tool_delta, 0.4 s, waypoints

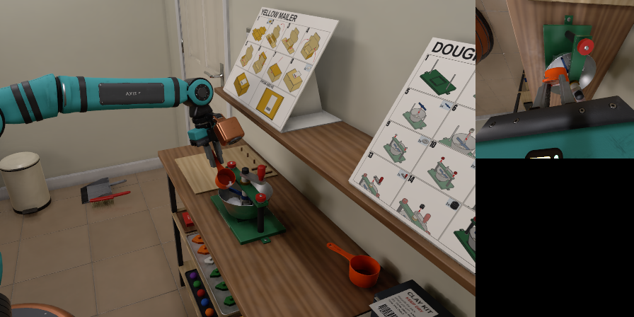R -79 543 1059, 23 96 -13, 79 -11 60, 18. Base. Camera 722, -1 45 89, 100 2 0

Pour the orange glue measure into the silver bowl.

R530502513509443497482 B500500500
